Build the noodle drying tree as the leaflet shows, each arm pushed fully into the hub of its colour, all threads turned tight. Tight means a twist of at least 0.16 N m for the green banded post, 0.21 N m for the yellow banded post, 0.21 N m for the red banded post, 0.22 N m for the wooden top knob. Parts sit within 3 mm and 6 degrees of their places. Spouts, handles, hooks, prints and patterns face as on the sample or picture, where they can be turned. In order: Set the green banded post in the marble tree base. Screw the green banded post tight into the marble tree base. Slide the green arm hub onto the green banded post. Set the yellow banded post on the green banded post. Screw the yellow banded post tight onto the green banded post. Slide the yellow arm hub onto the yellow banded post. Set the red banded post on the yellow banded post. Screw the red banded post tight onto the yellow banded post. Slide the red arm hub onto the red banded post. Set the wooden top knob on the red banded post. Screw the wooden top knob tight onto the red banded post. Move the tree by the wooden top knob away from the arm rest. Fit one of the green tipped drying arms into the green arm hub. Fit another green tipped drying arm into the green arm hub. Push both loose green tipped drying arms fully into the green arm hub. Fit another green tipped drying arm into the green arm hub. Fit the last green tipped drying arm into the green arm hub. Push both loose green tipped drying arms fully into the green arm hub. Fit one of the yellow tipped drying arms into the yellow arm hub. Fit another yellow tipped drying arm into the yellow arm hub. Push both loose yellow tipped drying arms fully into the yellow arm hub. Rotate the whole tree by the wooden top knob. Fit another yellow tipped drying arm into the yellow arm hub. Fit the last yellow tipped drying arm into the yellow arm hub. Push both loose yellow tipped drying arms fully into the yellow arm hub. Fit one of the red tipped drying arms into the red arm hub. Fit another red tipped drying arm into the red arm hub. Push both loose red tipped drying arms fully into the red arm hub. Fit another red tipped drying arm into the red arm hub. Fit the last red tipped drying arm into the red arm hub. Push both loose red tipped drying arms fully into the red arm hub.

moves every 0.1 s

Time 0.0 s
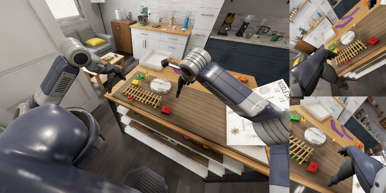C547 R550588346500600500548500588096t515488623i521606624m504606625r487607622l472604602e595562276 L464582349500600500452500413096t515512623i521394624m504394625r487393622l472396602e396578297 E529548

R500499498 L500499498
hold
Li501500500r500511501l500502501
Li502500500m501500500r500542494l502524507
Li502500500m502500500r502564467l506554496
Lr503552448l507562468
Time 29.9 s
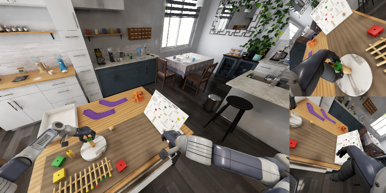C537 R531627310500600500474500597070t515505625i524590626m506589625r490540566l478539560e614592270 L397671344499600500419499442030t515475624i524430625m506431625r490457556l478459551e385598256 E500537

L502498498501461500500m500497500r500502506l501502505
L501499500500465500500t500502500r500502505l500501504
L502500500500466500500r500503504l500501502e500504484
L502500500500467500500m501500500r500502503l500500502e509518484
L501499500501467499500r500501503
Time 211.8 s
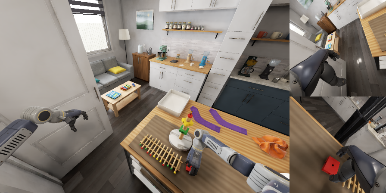C536 R582692308500600500453500412074t515502625i524591626m507591625r490540566l479539559e606606268 L401623343497600502480501402074t515498624i524409625m507409626r490460566l479461560e376583242 E500537

R501509499500499500500
R502518500t500503500i500496500m500496500
R501520500t500504500m500495500
R500517499t500504500i500496500m500495500
R500510498t500504500i500496500m500495500
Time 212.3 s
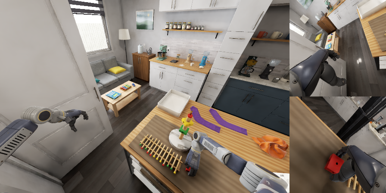C537 R582699308500600500454500411068t515505625i524588626m507588625r490540566l479539559e602609271 L401623343497600502480501402074t515498624i524409625m507409626r490460566l479461560e376583242 E500537

Rt500504500i500496500m500495500
Rt500504500i500496500m500495500
Rt500504500i500495500m500495500
Rt500504500i500495500m500495500
Rt500504500i500495500m500495500
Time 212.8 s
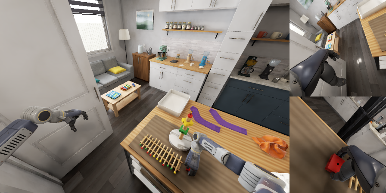C536 R582701308500600500454500411056t515510625i524582626m506581626r490540566l479539559e602609271 L401623343497600502480501402074t515498624i524409625m507409626r490460566l479461560e376583242 E500537

Rt500499500i500495500m500500499
Rt500504500i500499500m500498499
R501498499t501512499i499496499m500495498r500500498l500501498
R501489499t501519498i499494499m500492499r500500497l501500497
R500478500t501518498i499492499m500491498
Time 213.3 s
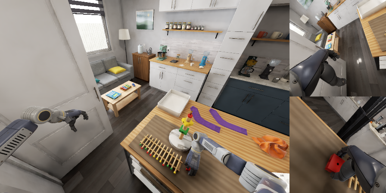C537 R582699308500600500454500411052t515512624i524580625m507579625r490540564l479539558e603609270 L401623343497600502480501402074t515498624i524409625m507409626r490460566l479461560e376583242 E500537

R500471502500503500500t501518498i499490499m499489498r500500497l501500498
R500467505500508500500t501517498r500500497l500500498e513488496
R499460510500514500500l500500498e514486496
R499453515500519500500m500490498r500500497l500500498e513486496
R498450517500522501500e511488496
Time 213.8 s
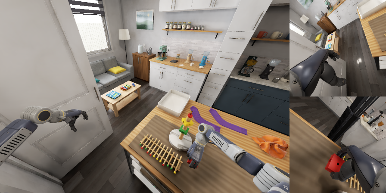C537 R582678313501600500437501422051t515513624i523579625m506579625r490540560l479539555e610602267 L401623343497600502480501402074t515498624i524409625m507409626r490460566l479461560e376583242 E500537

R498449517500522501500r500501497l500501498e510488496
R499449517500522500500e510487497
R498449517500522500500e509486498
R498449517500522500500t500517498r500501498l500501498e508486499
R498450517500522500500e507486500
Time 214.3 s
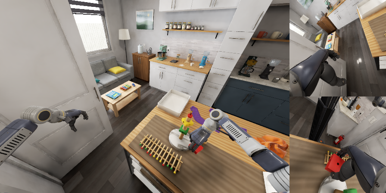C537 R581650323500600500411501455051t515513624i523579625m506579625r490541557l479540552e616595264 L401623343497600502480501402074t515498624i524409625m507409626r490460566l479461560e376583242 E500537

R499450517500522500500e507485500
R499449517500522501500i500491499r499502499l500501500e507483501
R498449517500522501500e507482502
R498450517500523500500e506481504
R498453520500523500500e504482506
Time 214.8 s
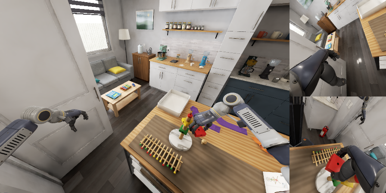C537 R580622333500600500400500496051t515513624i524579625m506579625r490543556l478542551e620585265 L401623343497600502480501402074t515498624i524409625m507409626r490460566l479461560e376583242 E500537

R498457524500523500500e502480510
R498465531500524500500e500480514
R499472538500526500500e497482517
R499480543500526500500e493484522
R499487542501523500500e492486521
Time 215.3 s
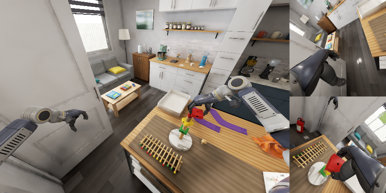C537 R579604352500600499409500542051t515513624i524579625m506579625r490543556l478542551e619575273 L401622343497600502480501402074t515498624i524409625m507409626r490460566l479461560e376583242 E500537

R499498529501516500500
R500506515501509500500
R501507504
hold
hold
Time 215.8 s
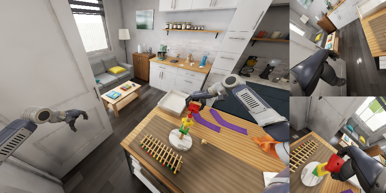C537 R578605361500600500417500556051t515513624i524579625m506579625r490543556l478542551e617574276 L401622343497600502480501402074t515498624i524409625m507409626r490460566l479461560e376583242 E500537

R500499499
R500500499
R499504500501500500500
R498508499502500501500
R499510498502500501500
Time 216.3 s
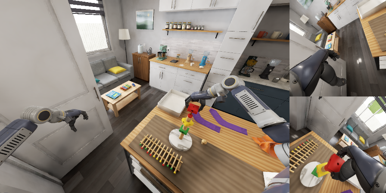C537 R578607361499600502417498556051t515513624i524579625m506579625r490543556l478542551e617575276 L401623343497600502480501402074t515498624i524409625m507409626r490460566l479461560e376583242 E500537

R500511498
R500511499
R500512499
R500512499
R501512498
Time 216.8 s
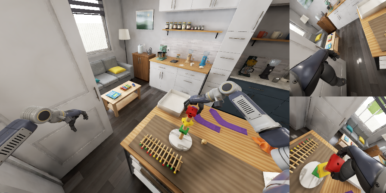C537 R578613362499600502417498556051t515513624i524579625m506579625r490543556l478542551e617580275 L401622343497600502480501402074t515498624i524409625m507409626r490460566l479461560e376583242 E500537

R501512498e500503498
R500511499
R500506499
hold
hold
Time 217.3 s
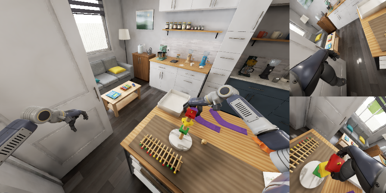C537 R578618361499600502417498556051t515513624i524579625m506579625r490543556l478542551e617581274 L401623343497600502480501402074t515498624i524409625m507409626r490460566l479461560e376583242 E500537

Rt501513499i499493499m500492498
Rt500504500i500498500m500497500
Rt500499500i500501500m500501500
Rt500498500i500502500m500502500
Rt500497500i500503500m500503500
Rt500496500i500504500m500504500
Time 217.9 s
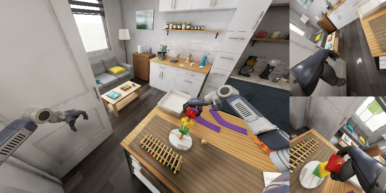C537 R578618361499600502417498556057t515510624i524581625m507581625r490543556l478542551e617581274 L401623343497600502480501402074t515498624i524409625m507409626r490460566l479461560e376583242 E500537

Rt500491500i500510500m500510500r500498504l501498503
Rt500493500r500499504l500499503
Rt500496500r500498507l501498505
Rl500499502
Rr500500504l500500502
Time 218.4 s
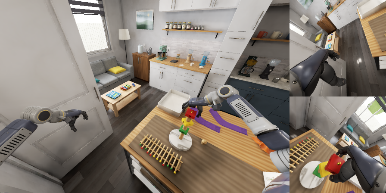C537 R578618361499600502417498556074t515502624i524591625m507591625r490540563l478540556e617581274 L401623343497600502480501402074t515498624i524409625m507409626r490460566l479461560e376583242 E500537

Rr500500502l500500502
R500498498r500500502
R501487498
R503476498501501500500t501502500i500499500m500499500r500500502l501499502
R508472497500507500500t500501500l501500501
R515473496500514500500l501500501
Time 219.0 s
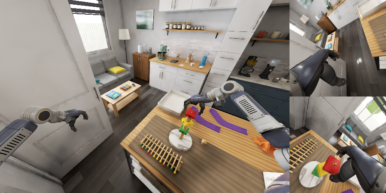C537 R579612361499600503418497558073t515503624i524591625m507591625r490541566l478539559e618578273 L401623343497600502480501402074t515498624i524409625m507409626r490460566l479461560e376583242 E500537

R524477494500523500500t500505500i500497500m500497500r500500499e512485482
R532483493499530500500t500503500i500497500r500499500l500500501e513486477
R534489493499532500500t500505500r500500499e511489477
R532494494500532500500t500502500i500497500m500497500r500499500e509491478
R529503494500529500500t500505500r500500499e507494480
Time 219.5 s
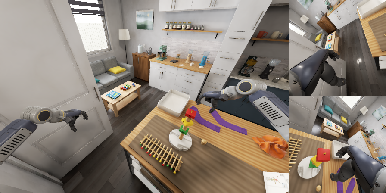C536 R594602359500600502456498590066t515507624i524588625m507588625r490540566l479539560e624571261 L401622343497600502480501402074t515498624i524409625m507409626r490460566l479461560e376583242 E500537

R527514495500526500500t500501500r500500501
R524528496500524500500t500505500i500498500m500498500r500501500l500500499
R521541495499522500500t500501500i500499500m500499500l501500500
R519551495499519500500t500499500i500499500m500499500e498520491
R517557496500516500500t500499500e496524493
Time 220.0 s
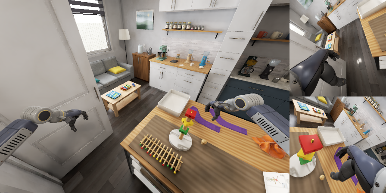C537 R608617356501600501501499600058t515511624i524585625m507585625r490541566l479539559e625578254 L401623343497600502480501402074t515498624i524409625m507409626r490460566l479461560e376583242 E500537

R517560496500516500500i500498500m500498500e494527494
R517561496500516500500i500499500m500499500e491530497
R516561496500516500500t500505500i500497500m500497500l500500499e489531499
R516560496500516500500t500502500r500499500l500499500e486532502
R516560496500516499500t500505500i500497500m500497500e484531504
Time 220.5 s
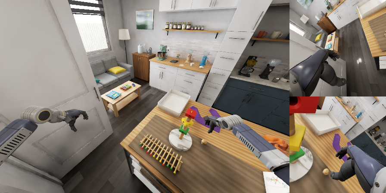C537 R618654355500600500534500594054t515513624i524582625m506582626r490541566l479539559e620594252 L401622343497600502480501402074t515498624i524409625m507409626r490460566l479461560e376583242 E500537

R516560496500516499500t500499500i500499500m500499500e482529507
R516558496500515500500t500499500e481527509
R515553497500514500500t500499500m500499500l500501500e481523512
R511541497500511499500e484517512
R508528498501508499500e488511510
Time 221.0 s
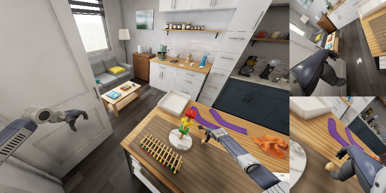C537 R626684353500600499558501582053t515513624i524581625m506580626r490540566l479539560e610607257 L401623343497600502480501402074t515498624i524409625m507409626r490460566l479461560e376583242 E500537

R505514499
R502504498500501500500
hold
R500498499
hold
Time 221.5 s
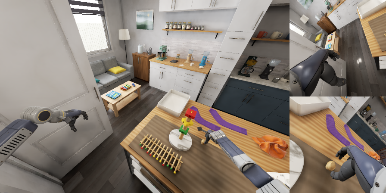C537 R627687353501600500561500580053t515513624i524581625m506580626r490540566l479539560e609608258 L401623343497600502480501402074t515498624i524409625m507409626r490460566l479461560e376583242 E500537

hold
R500499500
hold
hold
R500499499
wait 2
R498508498
R497517498t500504500i500496500m500495500
R498521498t500505500i500495500
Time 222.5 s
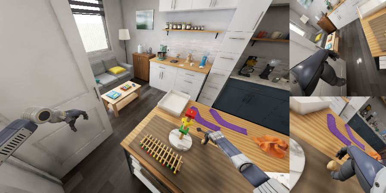C537 R626691353501600500561500580051t515514624i524580625m506579626r490540566l479539560e607610259 L401623343497600502480501402074t515498624i524409625m507409626r490460566l479461560e376583242 E500537

R499518499t500505500i500495500m500495500
R500510499t500504500i500495500m500494500
Rt500504500i500495500m500495500
Rt500504500i500495500m500494500
Rt500504500i500495500m500494500
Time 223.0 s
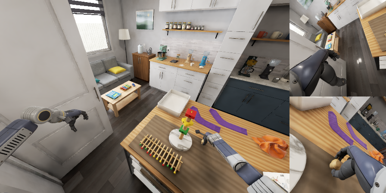C537 R626696353501600500561500580036t515520624i524572625m506570626r490540566l479539560e605611261 L401623343497600502480501402074t515498624i524409625m507409626r490460566l479461560e376583242 E500537

Rt500504500i500495500m500494500
Rt500499500i500495500m500500499
R500500499i500497500
Rt500508498m500496498
Rt501515498i499497499m500492499r500500497l500500497
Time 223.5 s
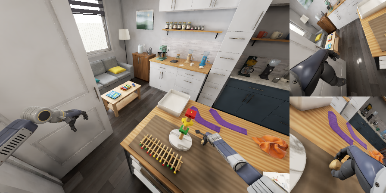C537 R626696353501600500561500580034t515519625i524568626m506568625r490540566l479539560e605611261 L401623343497600502480501402074t515498624i524409625m507409626r490460566l479461560e376583242 E500537

Rt501511498i499498499m500494499l501500497
Rt501511498i499496498m500494498r500500497
R500500498t501512498m499493498r500500497l501501498
Rt500512498i500495499l501500498
Rr500500497l500500498
